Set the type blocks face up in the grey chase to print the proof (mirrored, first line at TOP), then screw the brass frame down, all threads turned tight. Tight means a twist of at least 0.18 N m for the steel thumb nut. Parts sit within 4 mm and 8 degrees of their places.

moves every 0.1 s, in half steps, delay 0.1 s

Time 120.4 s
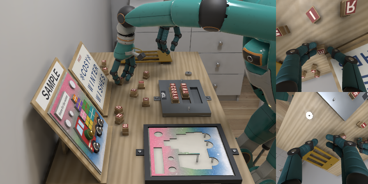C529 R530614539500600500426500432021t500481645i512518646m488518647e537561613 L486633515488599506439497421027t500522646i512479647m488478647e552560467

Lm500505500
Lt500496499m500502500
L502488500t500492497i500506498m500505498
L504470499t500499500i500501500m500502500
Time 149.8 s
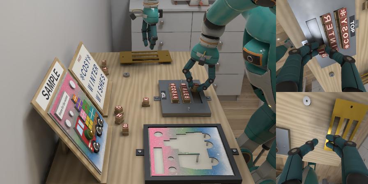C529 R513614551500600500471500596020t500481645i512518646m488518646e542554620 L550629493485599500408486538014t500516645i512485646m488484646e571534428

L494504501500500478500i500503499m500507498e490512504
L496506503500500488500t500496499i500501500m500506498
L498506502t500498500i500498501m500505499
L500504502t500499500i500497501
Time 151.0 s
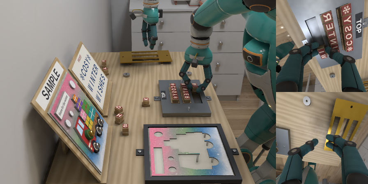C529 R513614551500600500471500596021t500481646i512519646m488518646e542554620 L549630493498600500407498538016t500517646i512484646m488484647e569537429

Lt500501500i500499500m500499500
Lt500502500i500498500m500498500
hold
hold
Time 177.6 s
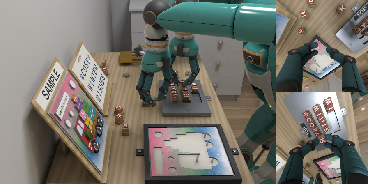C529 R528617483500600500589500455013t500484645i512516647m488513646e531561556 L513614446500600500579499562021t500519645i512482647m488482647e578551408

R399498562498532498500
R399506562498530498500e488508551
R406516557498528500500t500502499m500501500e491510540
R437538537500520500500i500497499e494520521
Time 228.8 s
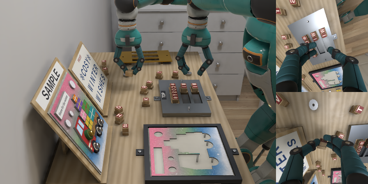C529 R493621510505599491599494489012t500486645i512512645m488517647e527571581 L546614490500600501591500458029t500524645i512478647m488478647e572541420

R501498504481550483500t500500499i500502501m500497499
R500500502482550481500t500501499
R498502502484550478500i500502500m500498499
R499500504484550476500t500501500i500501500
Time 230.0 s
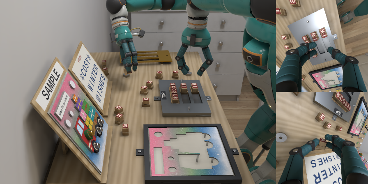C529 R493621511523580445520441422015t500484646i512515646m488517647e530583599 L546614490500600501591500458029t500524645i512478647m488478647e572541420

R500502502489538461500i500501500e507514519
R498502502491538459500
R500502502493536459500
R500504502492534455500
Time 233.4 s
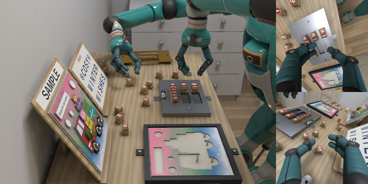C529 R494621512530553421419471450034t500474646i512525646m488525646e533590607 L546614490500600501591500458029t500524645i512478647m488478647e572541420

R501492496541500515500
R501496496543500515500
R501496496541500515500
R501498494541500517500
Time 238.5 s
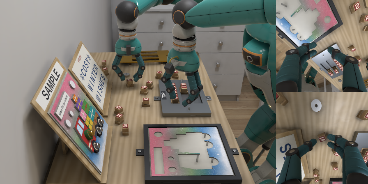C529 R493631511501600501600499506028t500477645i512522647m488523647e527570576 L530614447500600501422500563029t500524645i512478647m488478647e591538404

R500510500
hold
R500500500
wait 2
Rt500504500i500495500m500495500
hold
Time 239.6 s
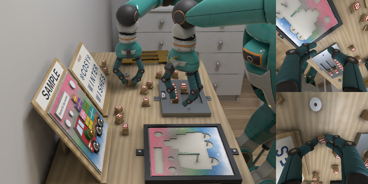C529 R493632511501600501600499506018t500482645i512517646m488517646e527571576 L530614447500600501422500563029t500524645i512478647m488478647e591538404

Rt500506498i500495498m500495498
Rt500511496i500490497m500491497
R500490500t500515493i500487495m500489495
R500474500t500511495i500488496m500492497e502480500
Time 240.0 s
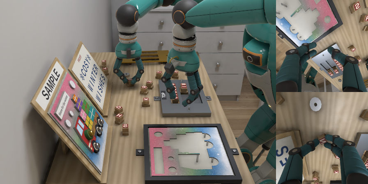C529 R493632511501600501600499506009t500486644i512516646m488509644e527571576 L530614447500600501422500563029t500524645i512478647m488478647e591538404

R502454498t500510497m500497500
R504438497500502500500t500508497i500488496m500500501
R524440488500508502500t500503499i500492498m500503502
R555454468499514506500t500501499i500494498m500504501
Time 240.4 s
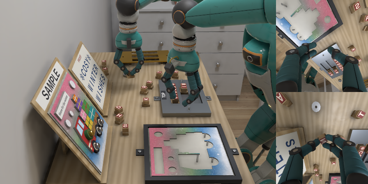C529 R495620510501600501600499503009t500486644i512517647m488509644e528564576 L530614447500600501422500563029t500524645i512478647m488478647e591538404

R586474455500518510500t500500501i500495498m500505501e506470497
R598488447498522511500t500500501m500504501
R604498446498524511500t500501500m500501501
R606502443498524511500i500496499
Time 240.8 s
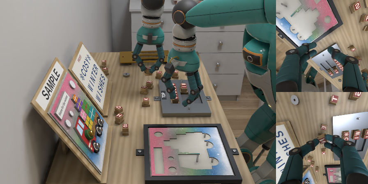C529 R515617499492600500599508488014t500484645i512516646m488513646e529559573 L530614447500600501422500563029t500524645i512478647m488478647e591538404

R602500444498524511500t500503499m500499500
R602500446496524511500e514478439
R590512454495520509500e515482443
R567532464497516507500t500502499
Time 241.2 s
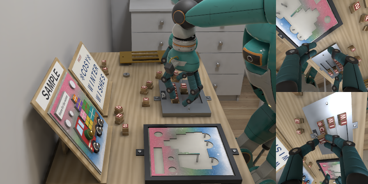C529 R538619487483599500594516470013t500484645i512516646m488512646e532555561 L530614446500600501422500563029t500524645i512478647m488478647e591538404

R537540479499510504500
R515532491i500497499m500501500
R504522497t500501500
R500510500t500502499i500496499
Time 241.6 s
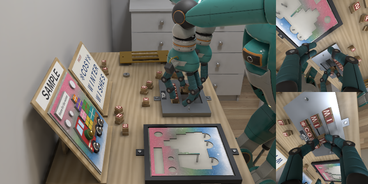C529 R541624485481598500593518467014t500484645i512516646m488513646e532558556 L530613447500600501422500563029t500524645i512478647m488478647e591538404

Rt500503499m500499500
hold
Ri500495499
hold
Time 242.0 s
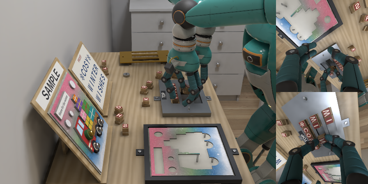C529 R541625485481598500593517467013t500484645i512516646m488512646e532558556 L530614447500600501422500563029t500524645i512478647m488478647e591538404

Ri500496499
Rt500502499
Ri500497499m500501500
R499504508498502500500t500501500i500498499
R495512521496504501500
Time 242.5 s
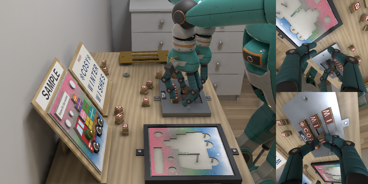C529 R541625485481598499593517466014t500484645i512516647m488513646e532558557 L530614446500600501422500563029t500524645i512478647m488478647e591538404

R494514525496504501500t500502500i500497499
R495510519
R497508509
R500508502
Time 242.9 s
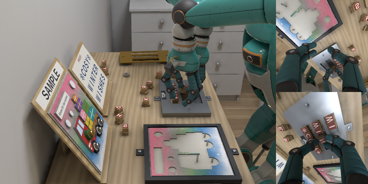C529 R540627489481598498592517464014t500484645i512516646m488513646e530560562 L530614447500600501422500563029t500524645i512478647m488478647e591538404

R502506500500500498500t500501499
R502504500499500496500i500498500m500501501
R500502500500500490500
R496502501500500478500
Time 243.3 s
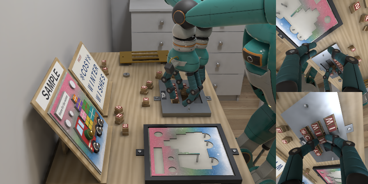C529 R541629489483599498592515464014t500483645i512516647m488514646e530561562 L530614447500600501422500563029t500524645i512478647m488478647e591538404

R492502501500500474500t500502500i500497499m500499500
R492506503501500480500
R496506503
R500506502t500501500
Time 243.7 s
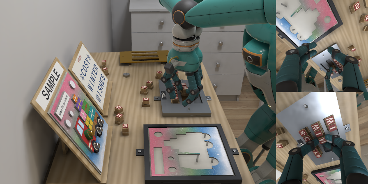C529 R540630490499600498593500464014t500483645i512516647m488513646e529565565 L530614447500600501422500563029t500524645i512478647m488478647e591538404

R500504502m500501500
hold
Ri500498500
Rt500501500
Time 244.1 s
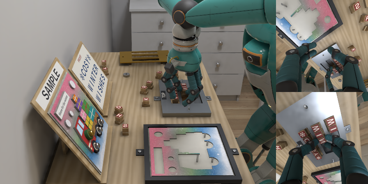C529 R540630490499600498593500464015t500483646i512516647m488514646e529565565 L530614447500600501422500563029t500524645i512478647m488478647e591538404

hold
Ri500498499
hold
Rt500500499i500499500
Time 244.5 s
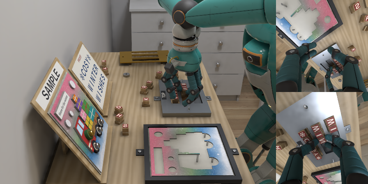C529 R540630490499600498593500464015t500483646i512516647m488514646e529565565 L530614447500600501422500563029t500524645i512478647m488478647e591538404

Rt500500499i500500501
Rt500498500i500502500m500502500
Rt500497501i500503500m500503500
Rm500503500
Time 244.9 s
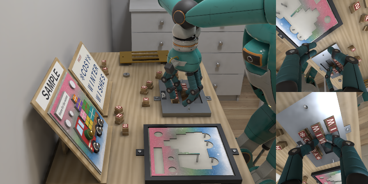C529 R540630490499600498593500464018t500481646i512517647m488515646e529565565 L530614447500600501422500563029t500524645i512478647m488478647e591538404

Rt500499500m500503500
R500490500t500499500
R500470500m500501500
R497448507500510500500i500500499e505462507
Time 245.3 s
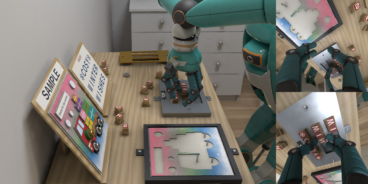C529 R540628490499600498593500464021t500480646i512519648m488518647e529564565 L530614447500600501422500563029t500524645i512478647m488478647e591538404

R495432517500528500500e505456519
R489442530500550500500e503464532
R483472545500572498500t500501500e500476549
R481492554498586498500i500499500e500484557
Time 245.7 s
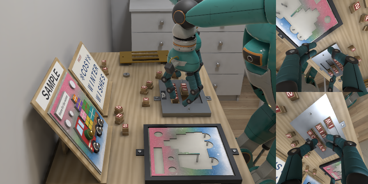C529 R537616496498600498575500434021t500480646i512519647m488518647e530556572 L530614446500600501422499563029t500524645i512478647m488478647e591538404

R479500556500590498500e501488555
R481498554499588496500e503488554
R480498552499588496500e505488554
R479500554500588498500
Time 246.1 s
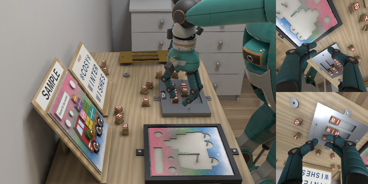C529 R534616507499600498526499404020t500481646i512518647m488518647e530554584 L530614447500600501422500563029t500524645i512478647m488478647e591538404

R479494554500590500500 L498498500
R481500554500588498500
R481498554500588498500e514486548
R479498554500590498500e517484552 L500500510
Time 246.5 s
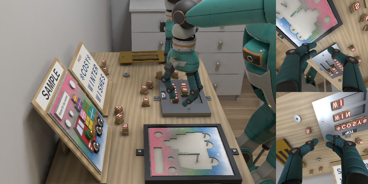C529 R529615520499600499453499412020t500481646i512518647m488518647e533551595 L530614447500600501422500563029t500524645i512478647m488478647e591538404

R481496554500588498500e517490552 L497500529
R481498554500588498500e518490548 L491502556
R479500554500588498500 L488504585500500498500
R479498554500588498500 L486504606e442484567
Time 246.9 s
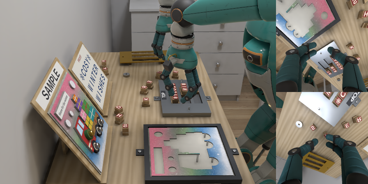C529 R525615531499600499412499453020t500481646i512518647m488518647e537549606 L529614455500600500422500563029t500524645i512478647m488478647e584536411

R481496554500588500500 L483502616
R481498556500588500500 L485504624
R479498554500588500500 L485504626500500500500
R479498554500590498500e525492538 L483504627e446498601
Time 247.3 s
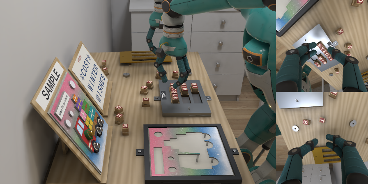C529 R521614542499600499401499517020t500481646i512518647m488518647e542549616 L526615481501600500422501563029t500524645i512478647m488478647e571534429

R481498554500590498500e526490536 L483504627500500498500e453502605
R481496554500590500500e526494534 L483504627e457510607
R481498554500588500500e524498532 L483504627e466516607
R480498550500580500500 L485510612e474520598
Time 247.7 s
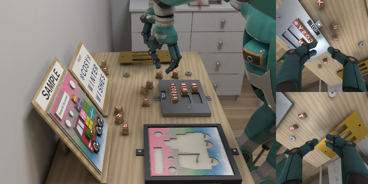C529 R516614554500600499433500575020t500481646i512518647m488518647e547547623 L522616509502600499422502562029t500524645i512478647m488478647e561536453

R483500543500572498500 L490522595e480526585
R489498532500554500500 L492528562
R494498521502536500500 L495530529
R496498511502520500500 L497522509
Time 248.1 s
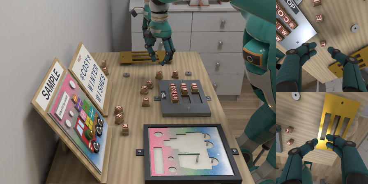C529 R513614563500600499475500597020t500481646i512518647m488518647e550547628 L520621526502600499422502563029t500524645i512478647m488478647e558541466

R497500505500508500500
hold
R500500500500500500500
hold
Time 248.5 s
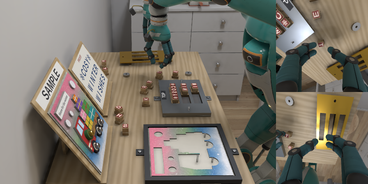C529 R513614564500600500482500598020t500481646i512518647m488518647e551547628 L520623527501600499422501562029t500524645i512478647m488478647e557542466

hold
L500514498500504500500
L501530496500506498500
L501538496500506498500
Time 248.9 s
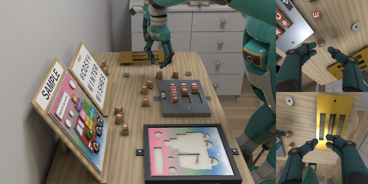C529 R513613564500600500482500598020t500481646i512518647m488518647e551547628 L520625527501600499423502564029t500524645i512478647m488478647e557544466

L499536496
L502530498
L502522500
L500512500500502502500
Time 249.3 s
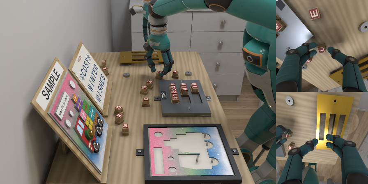C529 R513613564500600500481500598020t500481646i512518647m488518647e551547628 L520632526502600499424502565029t500524645i512478647m488478647e555547466

hold
L500500500500500500500
hold
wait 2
Lt500495500i500505500m500505500
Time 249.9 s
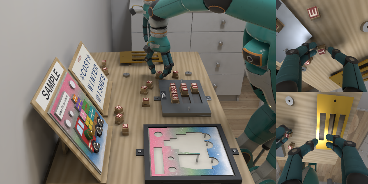C529 R513613564500600500481500598020t500481646i512518647m488518647e551547628 L520633526502600499425502566029t500524645i512478647m488478647e555547466

hold
Lt500495500i500505500m500505500
Lt500497499i500502499m500503499
Lt500489496i500508497m500509497
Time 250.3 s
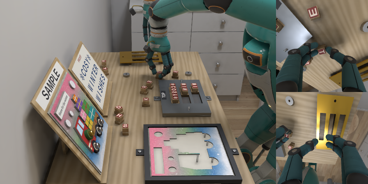C529 R513613564500600500481500598020t500481646i512518647m488518647e551547628 L520633526502600499425502566019t500518645i512482646m488483647e555547466

Lt500496499i500503499m500503499
Lt500491497i500507498m500508498
Lt500487494i500509497m500513495
L500488500t500487495
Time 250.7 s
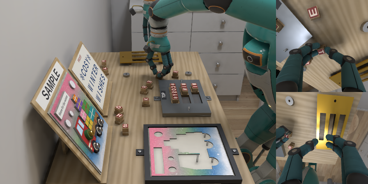C529 R513614564500600500481500598020t500481646i512518647m488518647e551547628 L520633526502600499425502566009t500513643i512492643m488483646e555547466

L500470500t500490497i500505499m500512496
L501448496t500494498i500500501m500511497
L502430489500498502500t500496499i500497502m500509497
L517436467501492504500t500499500i500495502m500508498
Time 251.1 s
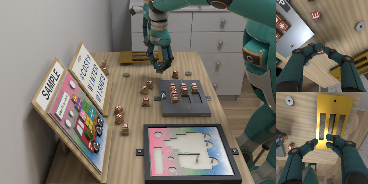C529 R513613564500600500481500598020t500481646i512518647m488518647e551547628 L521621524500600500424500565009t500513644i512493644m488483647e557542464

L535458429499482508500t500501500i500494502m500506498e537436429
L548480401500476512500t500501500m500505498
L554492387502474512500t500501500i500496501m500504499
L557500383502474512500i500497501m500503499
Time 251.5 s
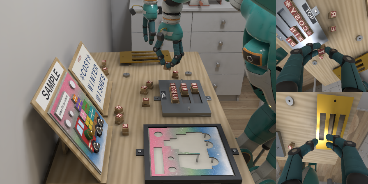C529 R513614564500600500481500598020t500481646i512518647m488518647e551547628 L529616506493600500415494552014t500516645i512488645m488484646e567529445

L559502382502474514500
L552512398502476512500t500497499i500499500m500504499e559492405
L541530420501480508500t500496499i500501500e540512424
L525540447499488504500
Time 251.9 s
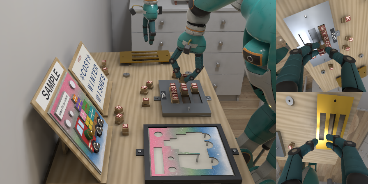C529 R513614564500600500481500598020t500481646i512518647m488518647e551548628 L541621482483599500408484535014t500516645i512486646m488484647e580527424

L510536478498496502500t500496499m500505499
L503522495t500497499
L502512500t500498500m500504499
L500502500500500500500t500499500i500499500
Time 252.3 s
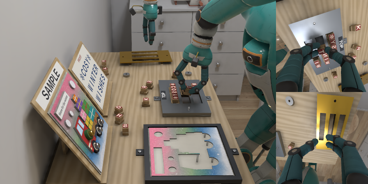C529 R513613564500600500481500598020t500481646i512518647m488518647e551548628 L542625480482598499408484535013t500516645i512487646m488484647e579529422

Lm500503499
Lt500499500
Li500499500m500502499
hold
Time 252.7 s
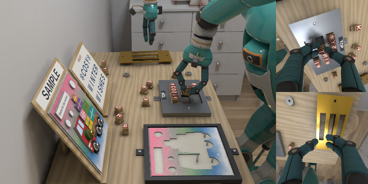C529 R513613564500600500481500598020t500481646i512518647m488518647e551548628 L542625480482598499408484534015t500517646i512486646m488484647e579529422

Lt500499499
hold
L497504505
L494512515500504500500
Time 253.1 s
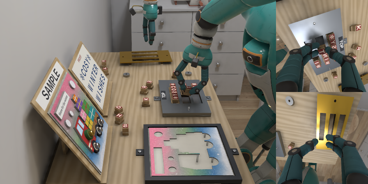C529 R513613564500600500481500598020t500481646i512518647m488518647e551548628 L541625481482598499408484535015t500517645i512486646m488484647e579529422

L495516517t500497499i500501500m500503499
L496512513t500496499m500504499
L499508508i500502500
L501508504
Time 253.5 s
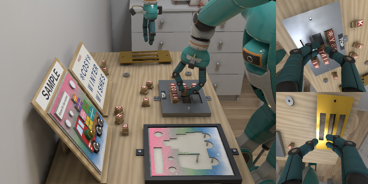C529 R513613564500600500481500598020t500481646i512518647m488518647e551548628 L540628484482598499408484536013t500516645i512487646m488484647e576530425

L502508500t500498499i500501500
L502506500499500496500t500499500i500499500m500503499
L500502500498500488500
L494500499498500478500i500498500
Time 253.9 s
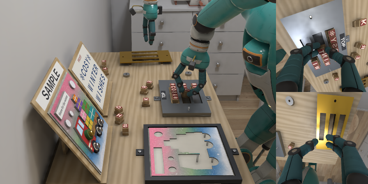C529 R513613564500600500481500598020t500481646i512518647m488518647e551548628 L541629484486599499408487536014t500516645i512487646m488484647e575531426

L492502499500500474500t500499499
L494506503501500480500m500502499
L498506502
L500506502t500498500m500503499
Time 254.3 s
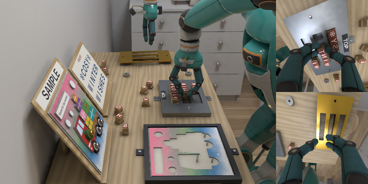C529 R513614564500600500481500598020t500481646i512518647m488518647e551548628 L540630484500600499407501536015t500517645i512485646m488484647e571535427

L500504502500500502500t500495499i500503500m500505499
Lt500494498i500504499m500506498
Li500503499
Lt500497499i500501500m500505499
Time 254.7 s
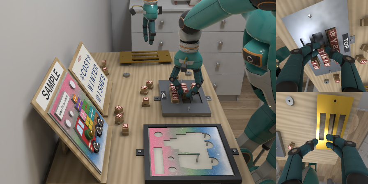C529 R513613564500600500481500598020t500481646i512518647m488518647e551548628 L540630484499600499407500536012t500515645i512489645m488484647e571535427

Lt500498500i500499501m500504499
Lt500499500i500498501
Lt500499500m500503499
Lt500499500m500502500
